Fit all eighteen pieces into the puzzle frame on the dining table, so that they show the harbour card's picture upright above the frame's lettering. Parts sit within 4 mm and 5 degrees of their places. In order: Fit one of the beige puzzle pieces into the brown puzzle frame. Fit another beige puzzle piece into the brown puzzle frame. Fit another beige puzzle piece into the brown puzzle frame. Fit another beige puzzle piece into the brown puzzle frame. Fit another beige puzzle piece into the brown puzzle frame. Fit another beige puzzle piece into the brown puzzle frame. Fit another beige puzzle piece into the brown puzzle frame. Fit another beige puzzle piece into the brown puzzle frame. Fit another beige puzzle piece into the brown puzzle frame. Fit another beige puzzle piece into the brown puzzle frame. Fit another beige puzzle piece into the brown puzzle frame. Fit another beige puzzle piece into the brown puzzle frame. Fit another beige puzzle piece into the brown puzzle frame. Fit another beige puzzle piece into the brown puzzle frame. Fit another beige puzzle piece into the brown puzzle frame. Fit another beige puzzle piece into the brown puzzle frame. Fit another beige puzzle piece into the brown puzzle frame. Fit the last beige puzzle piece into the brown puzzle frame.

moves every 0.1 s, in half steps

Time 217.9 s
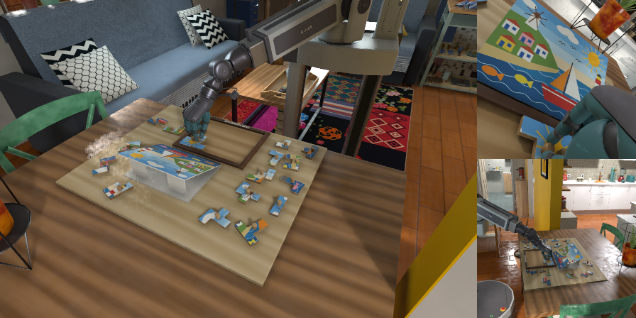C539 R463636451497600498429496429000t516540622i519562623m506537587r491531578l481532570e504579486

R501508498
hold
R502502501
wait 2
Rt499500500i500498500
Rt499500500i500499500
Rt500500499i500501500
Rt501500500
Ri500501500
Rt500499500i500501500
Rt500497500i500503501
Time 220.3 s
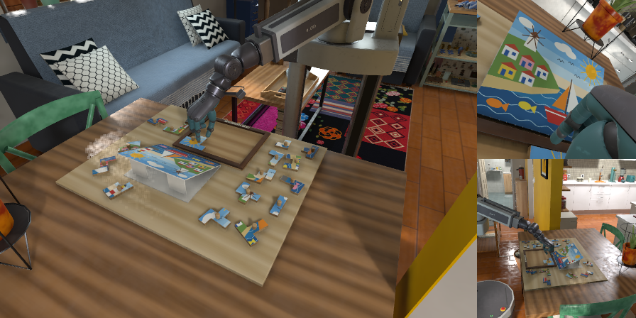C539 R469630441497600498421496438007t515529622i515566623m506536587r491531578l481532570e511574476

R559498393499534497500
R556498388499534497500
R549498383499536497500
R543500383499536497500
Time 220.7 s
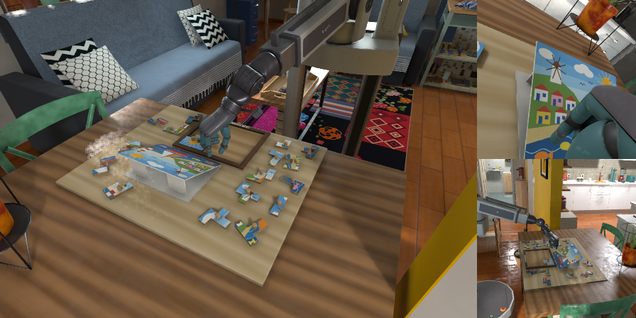C539 R480629418498600499409498459007t515529622i515566623m506536587r491531578l481532570e522574451

R532500382498536499500
R526500382498534499500
R518502380499534497500
R514502381501534498500
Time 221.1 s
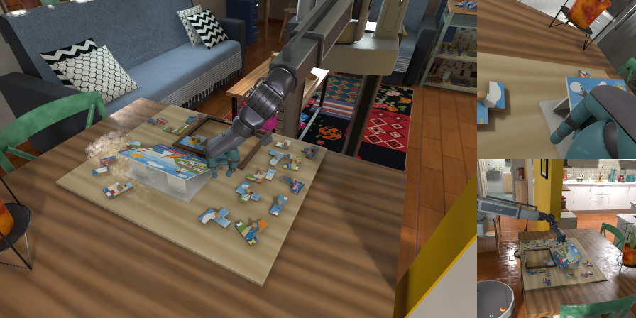C539 R485629393499600499401499484007t515529622i515566623m506536587r491531578l481532570e526574423

R509500390501530498500
R506500408501524498500
R503502438500518500500
R503504463500510500500
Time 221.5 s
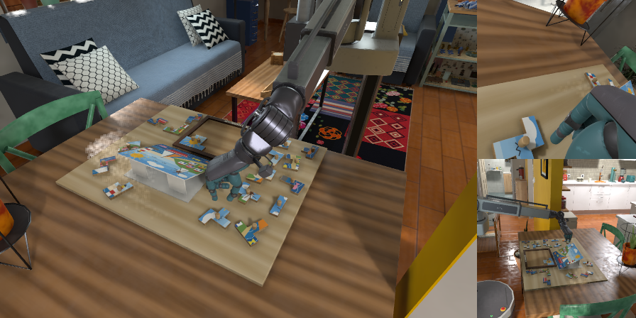C539 R486629375500600500400500502007t515529622i515566623m506536587r491531578l481532570e526575398

R503506484498504499500
R504508495
R502506501
hold
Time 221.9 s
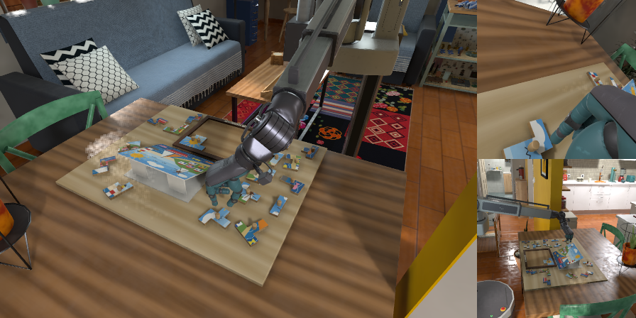C539 R486631371500600500400500505007t515529622i515566623m506536587r491531578l481532570e526576396

hold
hold
R495512494
R489524488
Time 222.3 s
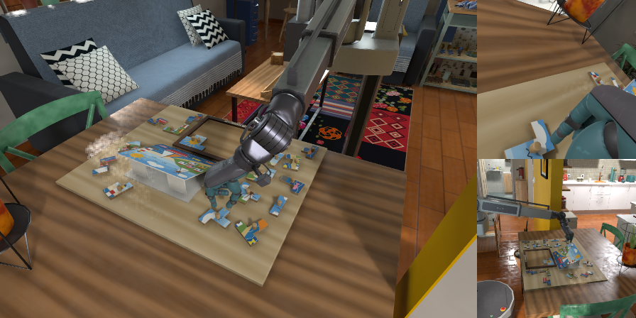C539 R485632370500600500400500505007t515529622i515566623m506536587r491531578l481532570e526577395

R489530488
R494528494
R498522499
R502516501
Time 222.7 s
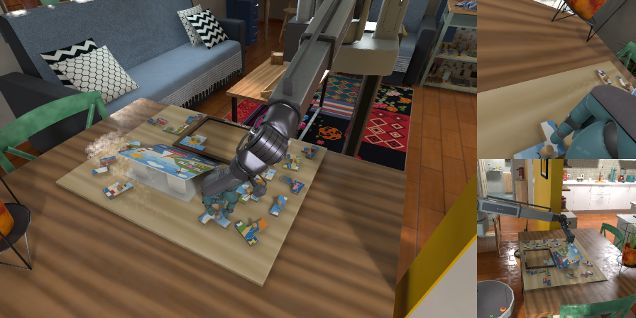C539 R484638369500600500400500505007t515529622i515566623m506536587r491531578l481532570e524582393

hold
hold
hold
Rt500504500i501497500
hold
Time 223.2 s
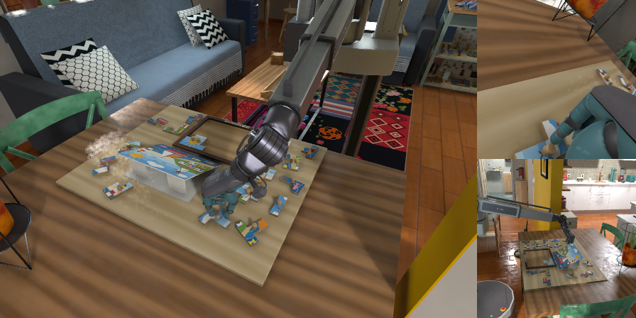C539 R484638369500600500400500505005t515531622i516565623m506536587r491531578l481532570e524583393

Rt500504500
Rt500505500i501497500
Rt501505500
Rt501505500i501497500
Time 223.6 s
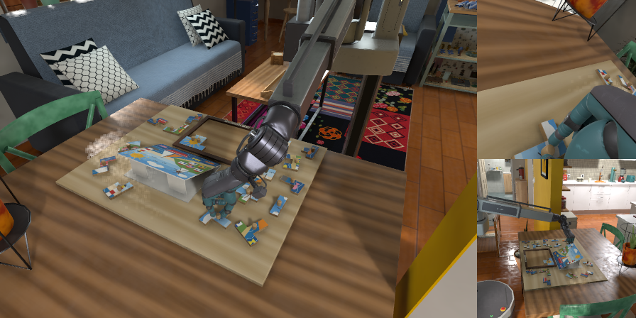C539 R484638369500600500400500505000t515537622i517562622m506536587r491531578l481532570e524583393

Rt501504499i501497499
Rt501506498
Rt501507498i501498500
Rt500507498
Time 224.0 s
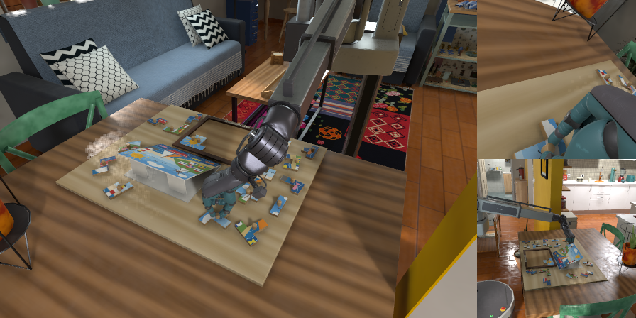C539 R484638369500600500400500505000t516539622i518563622m506536587r491531578l481532570e524583393

Rt500507498
hold
Rt499506498
R502490501
R503476503
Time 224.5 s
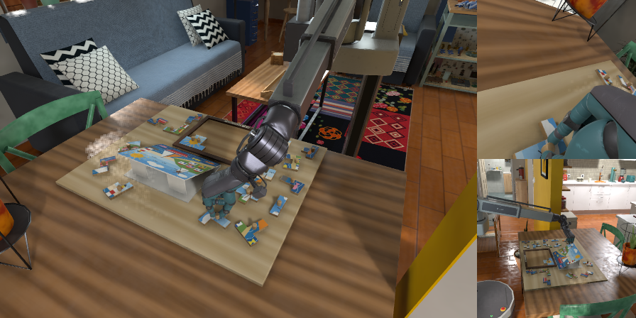C539 R484638369500600500400500505000t516540622i518563623m506536587r491531578l481532570e524582393

R504462508500496500500
R505456518500490500500
R507456538500478500500
R511464560499466502500
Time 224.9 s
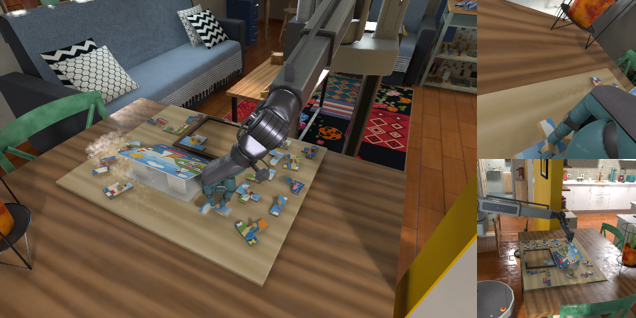C539 R485629373500600500400500497000t515540622i518563623m506537587r491531578l481532570e524574400

R514478582499454502500
R513490598502444501500
R509498605502438501500
R505500606500438500500
